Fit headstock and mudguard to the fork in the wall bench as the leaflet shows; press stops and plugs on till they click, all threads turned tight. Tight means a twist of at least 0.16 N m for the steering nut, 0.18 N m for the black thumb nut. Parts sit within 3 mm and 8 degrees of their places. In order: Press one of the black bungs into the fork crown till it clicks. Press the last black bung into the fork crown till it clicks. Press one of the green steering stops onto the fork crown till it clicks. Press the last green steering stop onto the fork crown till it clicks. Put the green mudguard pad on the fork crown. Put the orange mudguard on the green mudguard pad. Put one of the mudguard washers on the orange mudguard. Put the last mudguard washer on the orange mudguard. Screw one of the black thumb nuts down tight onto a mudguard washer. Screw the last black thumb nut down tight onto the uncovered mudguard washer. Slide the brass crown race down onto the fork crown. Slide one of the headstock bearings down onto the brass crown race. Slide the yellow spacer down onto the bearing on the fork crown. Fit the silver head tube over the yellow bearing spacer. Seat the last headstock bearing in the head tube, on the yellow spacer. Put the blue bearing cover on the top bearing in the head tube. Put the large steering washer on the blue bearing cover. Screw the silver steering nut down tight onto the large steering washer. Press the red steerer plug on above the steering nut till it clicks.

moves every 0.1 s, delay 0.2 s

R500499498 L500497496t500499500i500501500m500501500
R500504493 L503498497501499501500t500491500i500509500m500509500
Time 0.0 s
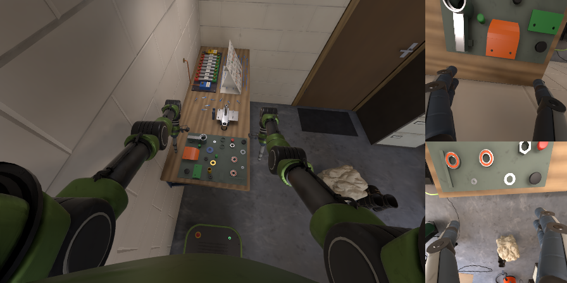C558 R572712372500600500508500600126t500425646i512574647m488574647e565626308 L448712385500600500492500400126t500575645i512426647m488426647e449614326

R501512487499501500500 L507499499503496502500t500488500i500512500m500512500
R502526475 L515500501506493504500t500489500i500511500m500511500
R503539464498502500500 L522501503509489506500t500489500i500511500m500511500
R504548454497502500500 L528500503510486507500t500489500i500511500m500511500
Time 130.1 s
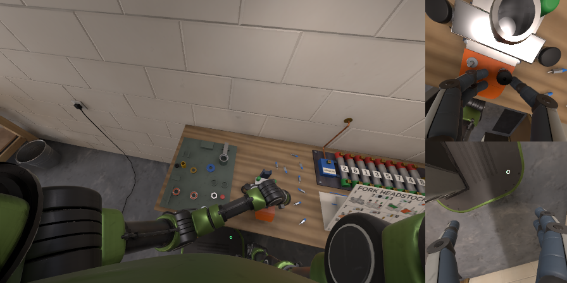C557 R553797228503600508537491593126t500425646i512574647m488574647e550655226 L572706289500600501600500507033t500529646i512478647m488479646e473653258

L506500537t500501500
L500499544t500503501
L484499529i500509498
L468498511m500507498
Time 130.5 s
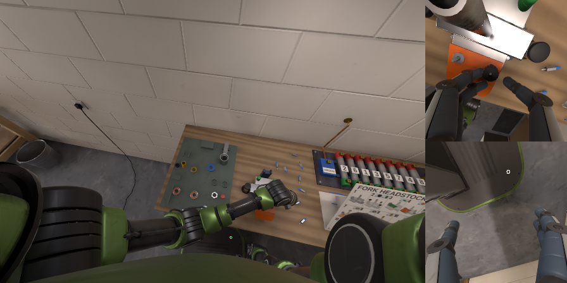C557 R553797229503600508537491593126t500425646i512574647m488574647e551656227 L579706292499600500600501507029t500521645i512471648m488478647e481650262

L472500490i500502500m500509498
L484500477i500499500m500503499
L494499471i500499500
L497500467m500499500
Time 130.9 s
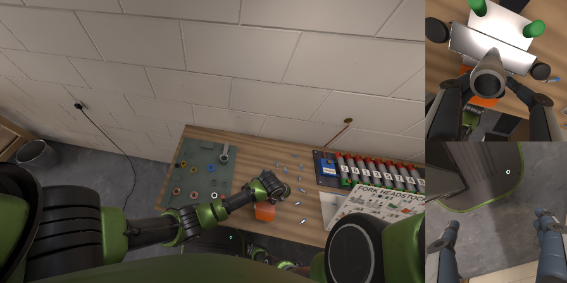C558 R553797228503600508537491593126t500425646i512574647m488574647e551655226 L573706298500600500600500507028t500523646i512479646m488478647e476651261

L512501468t500492498
L528501478t500488497
L527500500t500490497
L516499521t500498499
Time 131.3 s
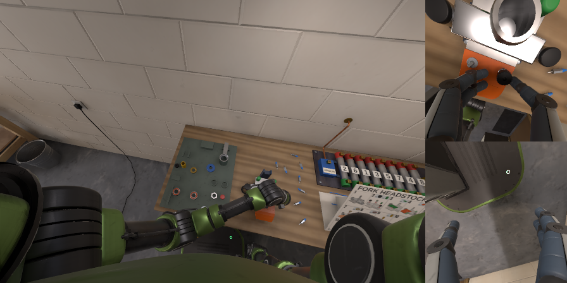C557 R553797228503600508537491593126t500425646i512574647m488574647e551655226 L572706290500600501600500507034t500529647i512478646m488478646e473653258

L505499537t500501501
L500499543
L484499529t500502501i500509499
L469499511m500507499
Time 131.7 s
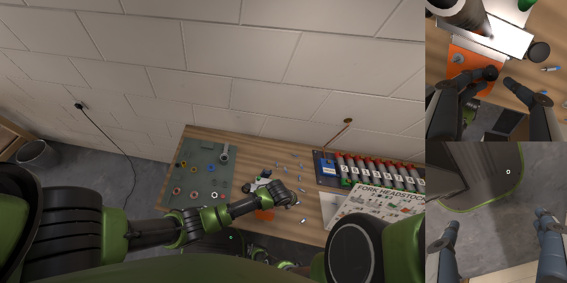C557 R553797229503600508537491593126t500425646i512574647m488574647e551656227 L579706293499600500600501507030t500521645i512471648m488478646e481650262

L472500490i500502500m500509498
L484500477i500499500m500504499
L493499471i500499500m500501500
L496500467
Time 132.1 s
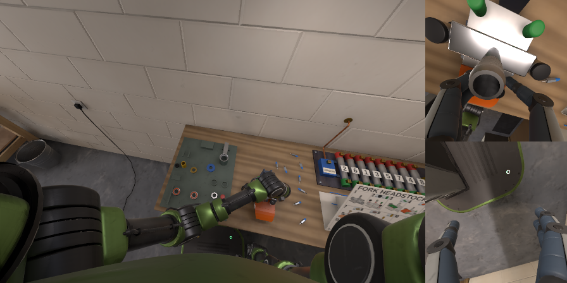C558 R553797228503600508537491593126t500425646i512574647m488574647e551655226 L573706298500600500600500507028t500523646i512479647m488477647e476651261

L512501468t500492498
L528501478t500488498
L527499500t500489498
L516499521t500497499
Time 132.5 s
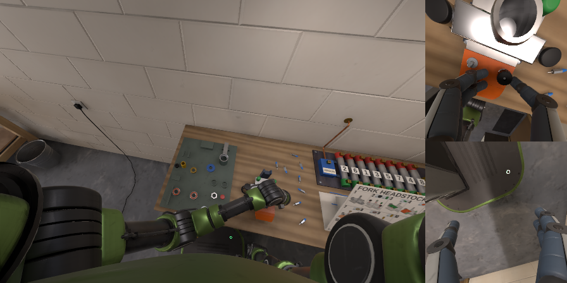C558 R553797228503600508537491593126t500425646i512574647m488574647e551655226 L572706291501600501600499508037t500532647i512478647m488478647e473653258

L505499537t500501500
L500499543
L484499529t500502501i500509498
L469499511i500505499
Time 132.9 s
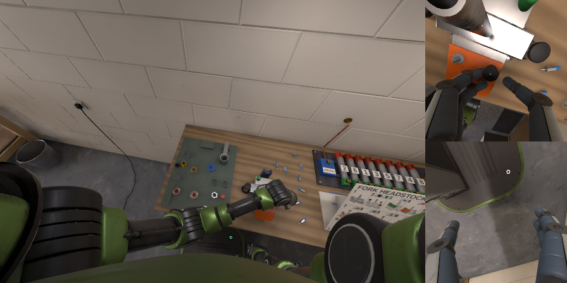C557 R553797229503600508537491593126t500425646i512574647m488574647e551656227 L579706293499600500600501507029t500521645i512471648m488478647e481650262

L472500490t500501500i500501500m500509498
L485500478m500503499
L498499480
hold
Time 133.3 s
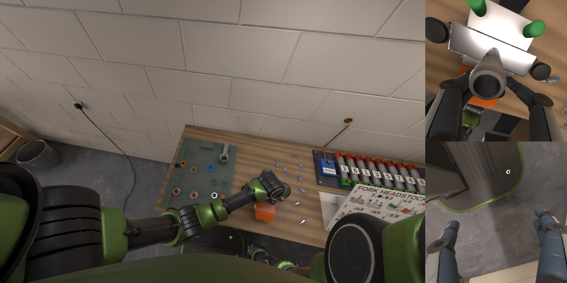C557 R553797228503600508537491593126t500425646i512574647m488574647e551655226 L574706298500600500600500507028t500523646i512479646m488477647e476651261

Lt500494499m500499500
L498500494t500492499
Lt500491498
Lt500490498
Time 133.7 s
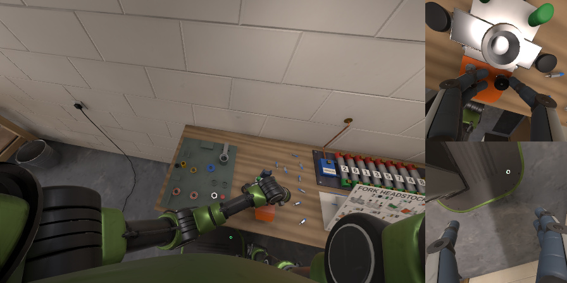C557 R553797228503600508537491593126t500425646i512574647m488574647e551655226 L573706294500600501600500507034t500529646i512478647m488479646e475652260

Lt500488497
L495500494t500487497
L490500485t500486497
L497500478
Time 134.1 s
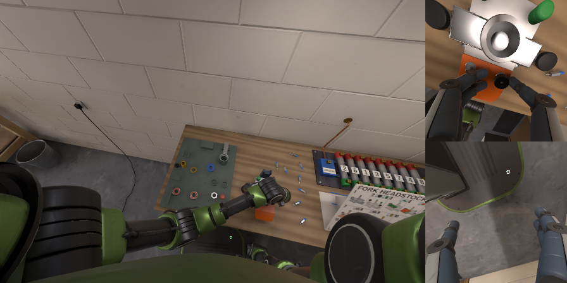C557 R553797228503600508537491593126t500425646i512574647m488574647e551655226 L573706293500600501600499507034t500529647i512478647m488478646e475652260

L516501477t500484496
L527501489t500483495
L523499509
L512499528t500504501
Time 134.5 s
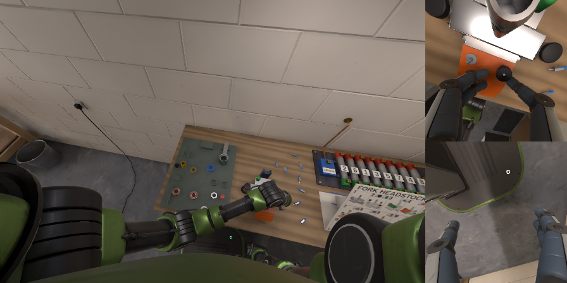C557 R553797228503600508537491593126t500425646i512574647m488574647e550655226 L573706289500600500600500507031t500526646i512478647m488478646e473652258

L505499541t500509503
L495499539t500510503i500507498
L475499522i500509498m500502500
L467500502i500504499m500510499
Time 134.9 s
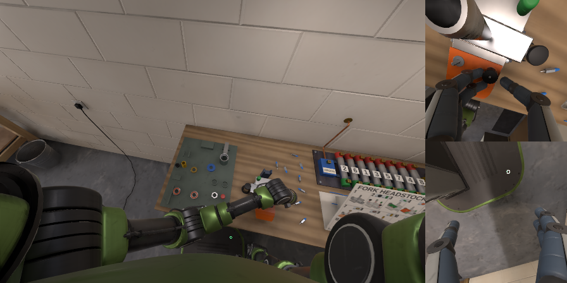C557 R553797229503600508537491593126t500425646i512574647m488574647e551656227 L579706293499600500600501507027t500517644i512471648m488476647e481650262

L476501484i500501500m500507499
L489500474i500499500m500502499
L495499470
L502500466t500496499m500499500
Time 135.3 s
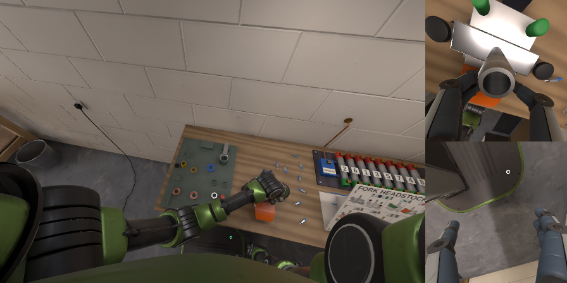C558 R553797228503600508537491593126t500425646i512574647m488574647e551655226 L572706297500600500600500507028t500523645i512479646m488478647e475652261

L519501471t500490498
L529501486t500488498
L524499509
L511499528t500499500
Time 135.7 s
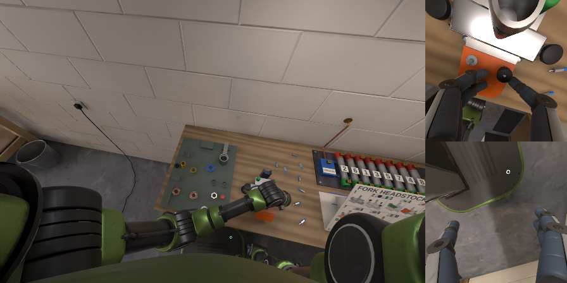C557 R553797228503600508537491593126t500425646i512574647m488574647e551655226 L573706289500600501600500507032t500527646i512478646m488478646e474652258

L504499542t500502500i500502500
L495499539i500508499
L476499522i500509499
L468499502i500504499m500510498
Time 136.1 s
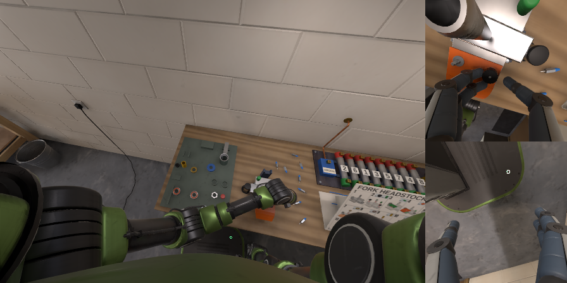C557 R553797229503600508537491593126t500425646i512574647m488574647e551656227 L579706292499600500600501507030t500521645i512471647m488478646e481650262

L476500484i500501500m500507499
L489499474i500499500m500502500
L494499469
L502500466
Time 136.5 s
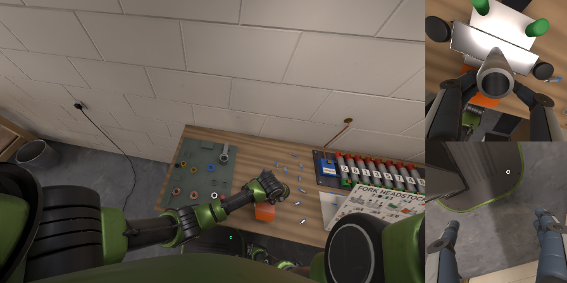C557 R553797228503600508537491593126t500425646i512574647m488574647e551655226 L573706298500600500600500507028t500523645i512479646m488477646e475652261

L519501471t500490498
L529500486t500488498
L524499509
L511499528t500499500
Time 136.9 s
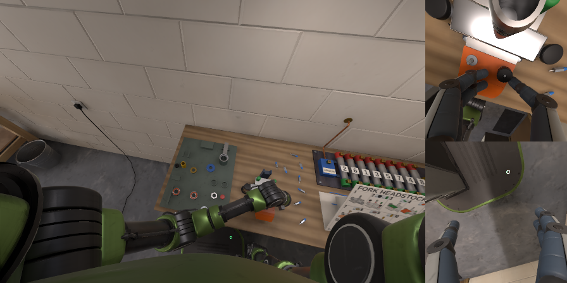C557 R553797228503600508537491593126t500425646i512574647m488574647e551655226 L572706290500600501600500507034t500530646i512478646m488479647e474652258

L504500542t500502501
L495499539i500507499
L476499523i500509499
L468499504i500504499m500509498
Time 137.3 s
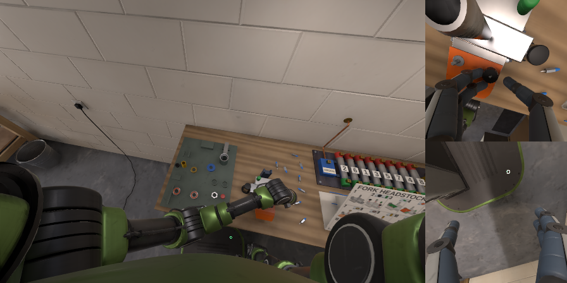C557 R553797229503600508537491593126t500425646i512574647m488574647e551655227 L579706293499600500600501507030t500521645i512471648m488477647e481650262

L476500485i500501500m500507499
L489499474m500502500
L494499469i500499500
L502500466m500499500
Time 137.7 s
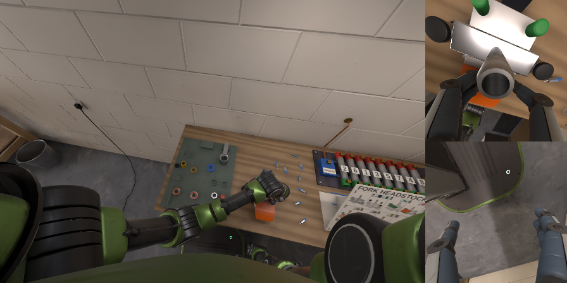C557 R553797228503600508537491593126t500425646i512574647m488574647e551655226 L573706298500600500600500507028t500523646i512479646m488477647e475652261

L520501468t500492498
L529500483t500487497
L523499507
L511499528t500499500
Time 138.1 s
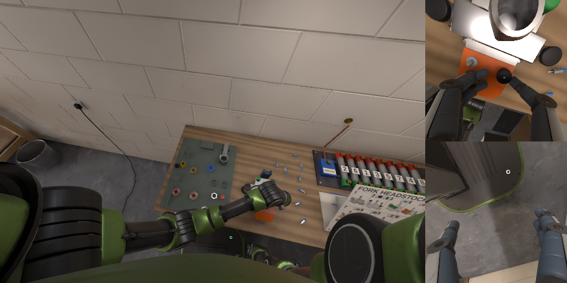C558 R553797228503600508537491593126t500425646i512574647m488574647e551655225 L573706289500600501600500508033t500528647i512478647m488478647e474652258

L504500542
L495499541i500507499
L476499523i500509498
L468498504t500501500i500505499m500509498
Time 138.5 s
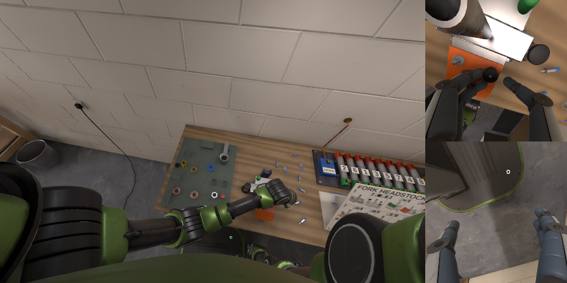C557 R553797229503600508537491593126t500425646i512574647m488574647e551656227 L579706294499600500600501507030t500522645i512471648m488477647e481650262

L476500484i500501500m500507499
L494499479m500502500
L510499483
L514500486i500499500
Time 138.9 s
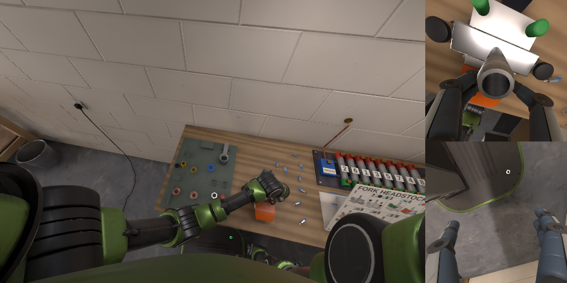C558 R553797228503600508537491593126t500425646i512574647m488574647e551655226 L572706297500600500600500507027t500523646i512479646m488478647e475652261

L511500489t500497499
Lt500496499
Lt500498500
Lt500499500
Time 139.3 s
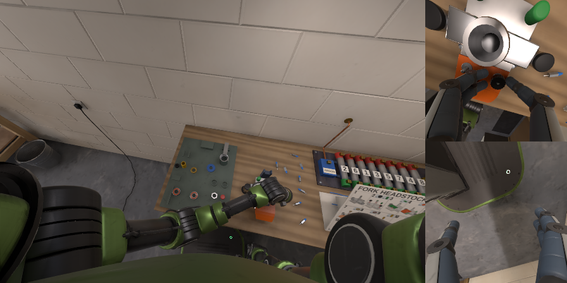C558 R553797228503600508537491593126t500425646i512574647m488574647e551655226 L575706293500600500600500508030t500525646i512478647m488478647e477651260

Lt500501500
Lt500501500
hold
Lt500497500i500503500m500504500
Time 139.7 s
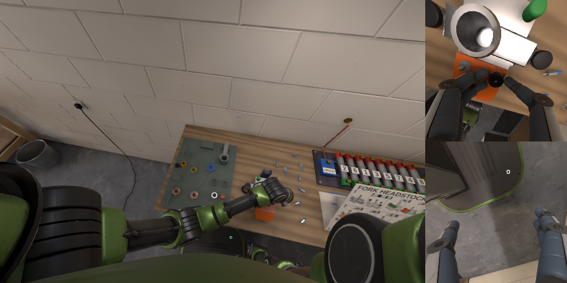C557 R553797228503600508537491593126t500425646i512574647m488574647e551655226 L576706293500600500600500507027t500522645i512478646m488478647e478651261

Lt500495500i500505500m500506500
hold
Lt500495500i500505500m500506500
Lt500501500i500505500m500503500
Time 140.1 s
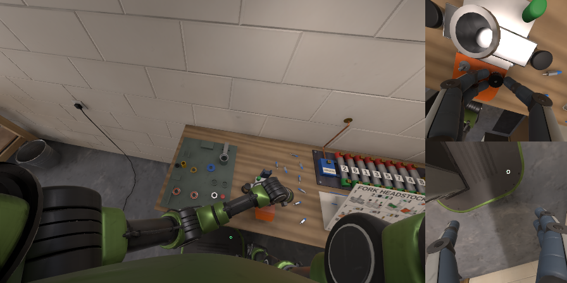C557 R553797229503600508537491593126t500425646i512574647m488574647e551655226 L576706293500600500600500507022t500520645i512481647m488482647e478651261

Li500505500m500501500
Lt500494498i500504499m500506498
Lt500480492i500512495m500515494
Lt500474488i500516492m500520491
Li500516493
Li500516493
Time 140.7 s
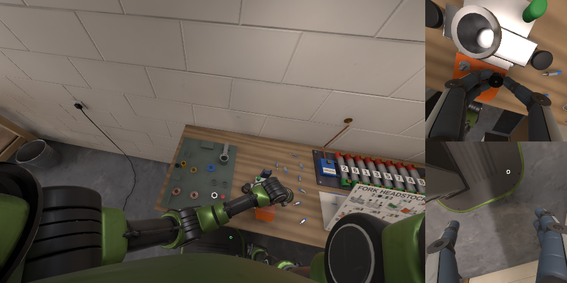C557 R553797229503600508537491593126t500425646i512574647m488574647e551655226 L576706293500600500600500507017t500519645i512485647m488485647e478651261

L499499500500506500500t500477490
L499499499500513500500
L499499499500520500500
L499499499500523499500t500476488i500518492m500520491
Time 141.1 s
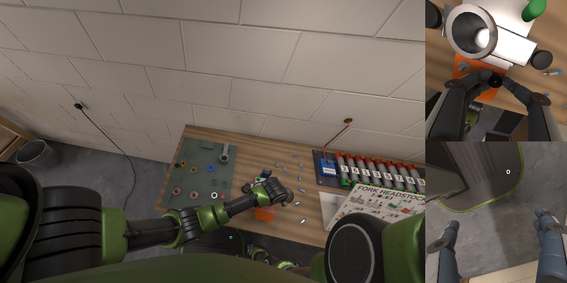C557 R553797228503600508537491593126t500425646i512574647m488574647e551655226 L576706293500600500600500506016t500518645i512485646m488485647e478651261

L499499499500525499500t500473486i500521490m500522490
L499499499500524499500t500470484i500523489m500524489
L499499499500521500500t500469483i500524488m500525488
L499499499500516500500
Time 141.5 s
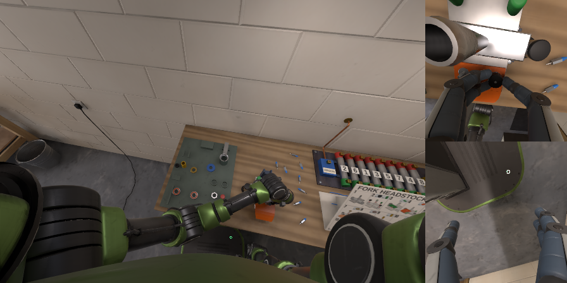C557 R553797228503600508537491593126t500425646i512574647m488574647e551655226 L576706293500600500599500485016t500517644i512485646m488485646e479650262

L499499499500512500500
L498499499500510500500
L498498499500509500500
L498498499499509499500
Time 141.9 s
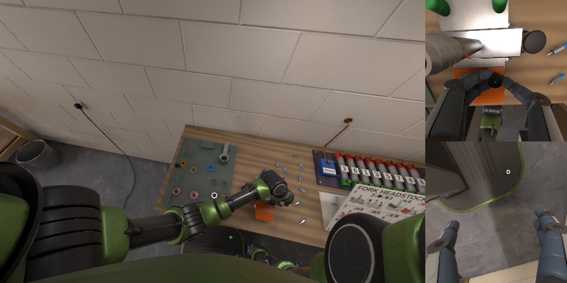C557 R553797228503600508537491593126t500425646i512574647m488574647e551655226 L576706293500600500594500467015t500517644i512485646m488485646e481650264

L498499499500509499500
L498499499500509499500
L498499499500509500500
L498498499500509500500
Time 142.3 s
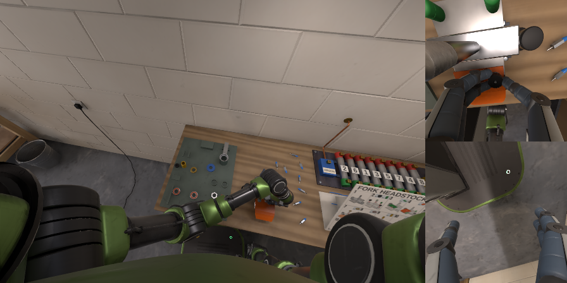C557 R553797228503600508537491593126t500425646i512574647m488574647e551655226 L576706293500600500591500459015t500517644i512485646m488485646e481649264

L498498499500509500500
L498499499500509500500
L498499499500509500500
L498499499500509500500
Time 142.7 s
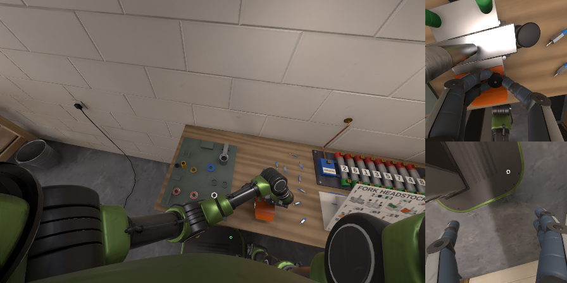C557 R553797228503600508537491593126t500425646i512574647m488574647e551655226 L576706293500600500587500450015t500517644i512485646m488485646e482649265

L498499499500509500500
L498498499500509500500
L499499499500498500500
hold
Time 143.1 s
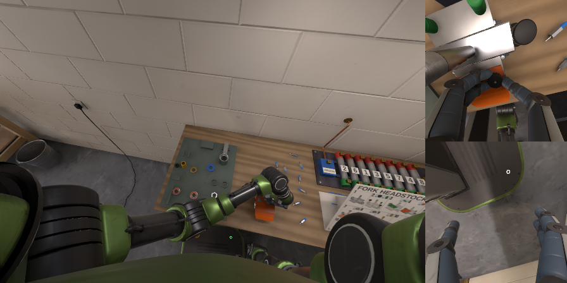C557 R553797228503600508537491593126t500425646i512574647m488574647e551655226 L576706293500600500582500443015t500517644i512485646m488485646e483648266

hold
hold
hold
Lt500481491i500515494m500516493
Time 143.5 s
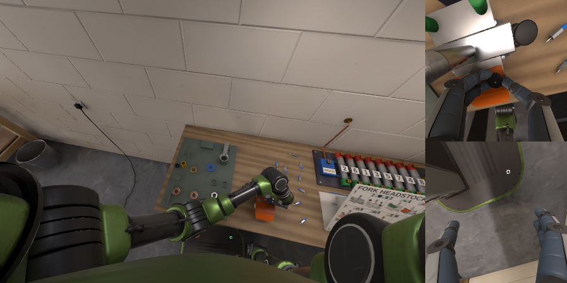C557 R553797228503600508537491593126t500425646i512574647m488574647e551655226 L576706293500600500584500445015t500517644i512485646m488485646e483648266

L499497499t500497499i500503499m500503499
L498495499t500501500i500499500m500499500
L498492500t500502500i500498500m500498500
L493485502500497499500t500503500i500497500m500497500
L484479506500493500500t500506500i500494500m500492500
L466479513500487500500t500508500i500492500m500491500
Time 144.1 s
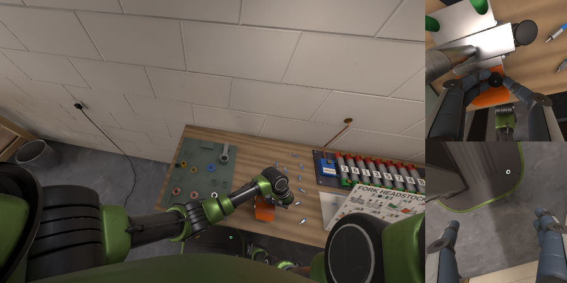C557 R553797228503600508537491593126t500425646i512574647m488574647e551655226 L576706293500600500584500445020t500520645i512483646m488483647e483648266

L449482521500482500500t500505500
L436486526500478500500m500496500
L430490529500477500500t500500501
L428493530500476500500
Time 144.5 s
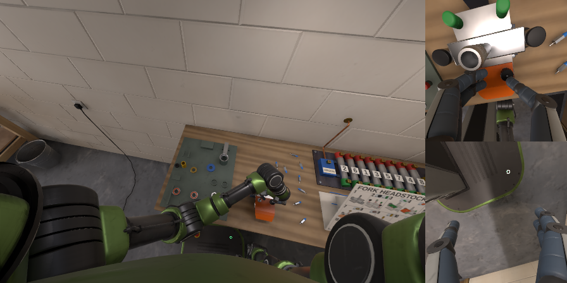C557 R553797228503600508537491593126t500425646i512574647m488574647e551655226 L571701296500600500588500452032t500526645i512477646m488476647e476651264

L427495530500476500500
L428496530500476501500
L428497530500477501500
L428498531501477501500
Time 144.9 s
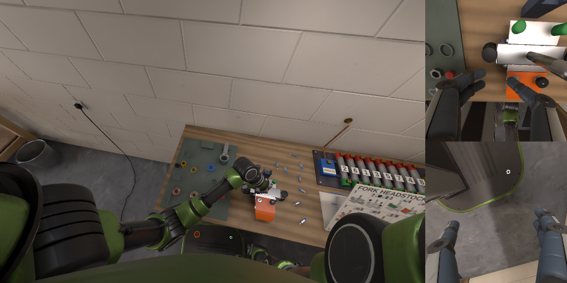C557 R553797228503600508537491593126t500425646i512574647m488574647e551655226 L551698304501600500597499475036t500527646i512474646m488474647e462655259

L427499531501477501500
L427500530500476501500
L428501530500476501500
L428502530500476501500
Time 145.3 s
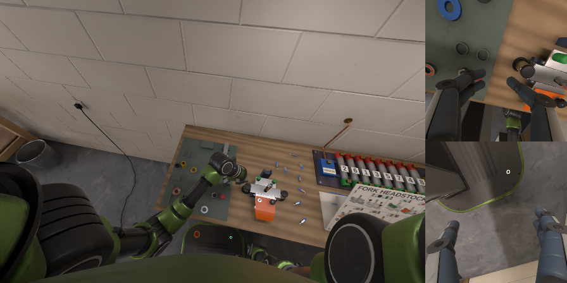C557 R553797228503600508537491593126t500425646i512574647m488574647e551655226 L529697314501600500600499499036t500527646i512474646m488474647e451657252

L428503531501477501500
L428504531501477501500
L428505531501477501500
L428506531500476501500
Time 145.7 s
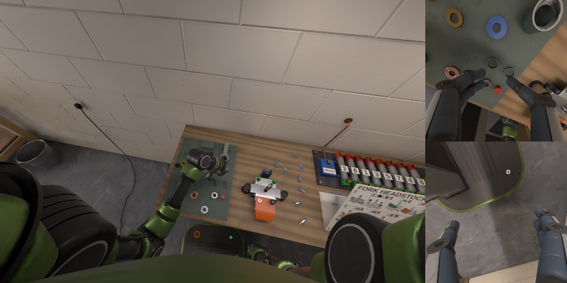C557 R554797229503600508537491593126t500425646i512574647m488574647e552655226 L507697323501600499597499524036t500527646i512474646m488474647e446657246

L428507531500476500500
L428509531500476500500
L429512531501477501500
L429516531501477501500
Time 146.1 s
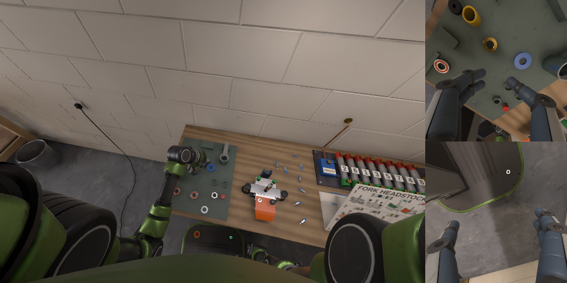C557 R554797229503600508537491593126t500425646i512574647m488574647e552655226 L482699334501600499587500550036t500527646i512474646m488474647e447657243

L432519530500477501500
L443523525500479501500
L457526519500483501500
L474524511
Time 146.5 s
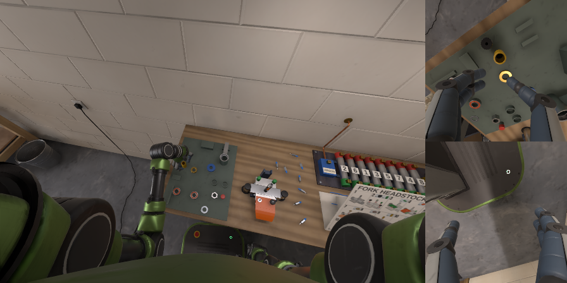C557 R554797228503600508537491593126t500425646i512574647m488574647e552655226 L461703343501600500572499570036t500527646i512474646m488474647e448657245

L487520506501494501500
L495514502
L499509500
hold
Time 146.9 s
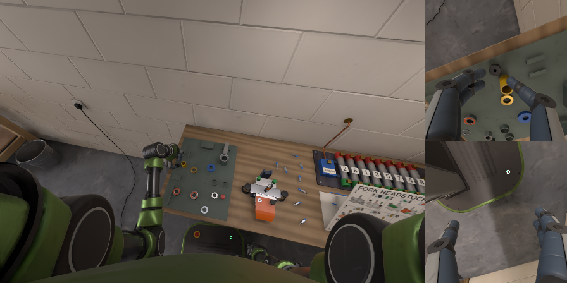C557 R554797228503600508537491593126t500425646i512574647m488574647e552655226 L450710348501600499561500579036t500527646i512474646m488474647e448657248

hold
hold
hold
hold
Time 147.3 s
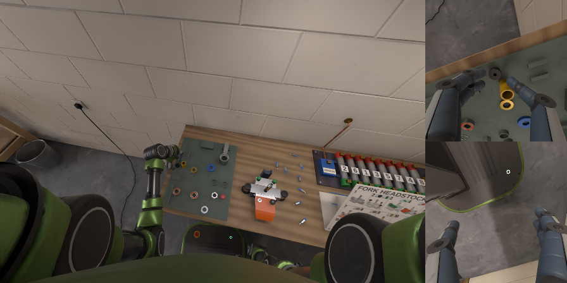C557 R554797228503600508537491593126t500425646i512574647m488574647e552655226 L449713348501600500560499580036t500527646i512474646m488474647e448657248

hold
L501499500
L502499500
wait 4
L499506498
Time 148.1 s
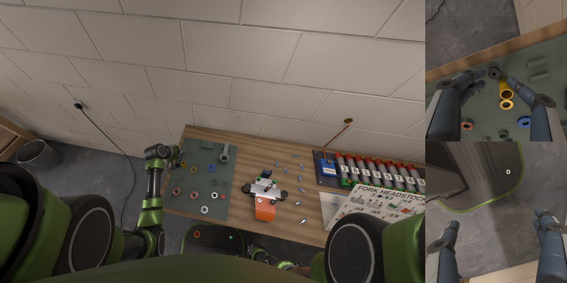C557 R554797228503600508537491593126t500425646i512574647m488574647e552655226 L450713348500600500560499580036t500527646i512474646m488474647e448657248

L499512496
L499518496499500501500
L499519497
L500515499
L500511499500500500500
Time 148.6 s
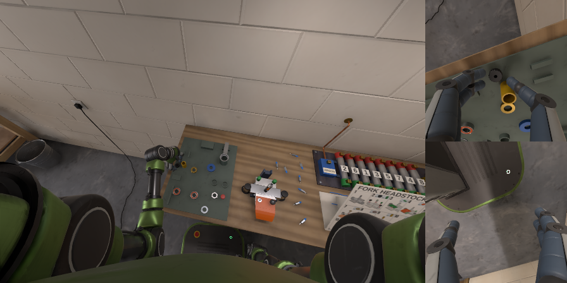C557 R554797228503600508537491593126t500425646i512574647m488574647e552655226 L450716348500600500560500580036t500527646i512474646m488474647e448657248

hold
hold
hold
hold
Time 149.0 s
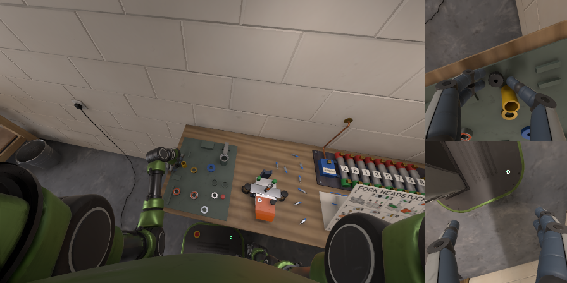C557 R554797228503600508537491593126t500425646i512574647m488574647e552655226 L450720348500600499560501580036t500527646i512474646m488474647e448657248

Lt500495500i500503501m500505500
Lt500494500i500504501
Lt500494500i500504500m500505500
Lt500494500i500506500m500506500
Lt500494500i500506500m500505500
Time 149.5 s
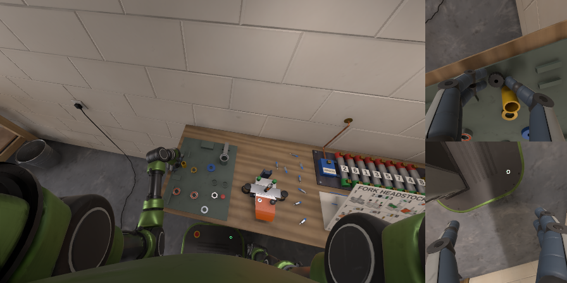C557 R554797228503600508537491593126t500425646i512574647m488574647e552655226 L450720348500600499560500580029t500523646i512477647m488478647e448657248

Lt500494500m500505500
Lt500499500i500501500m500506500
Lm500506500
Lt500496498i500504498m500502499
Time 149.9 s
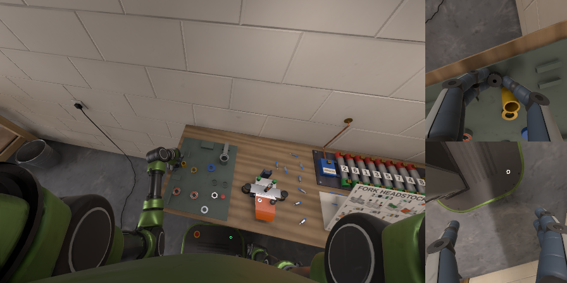C557 R554797228503600508537491593126t500425646i512574647m488574647e552655226 L450720348500600500560500580020t500518646i512480648m488483647e448657248

Lt500491497i500507498m500502498
L500499500t500490497m500502498
L500495500m500504498
L500488500i500507498
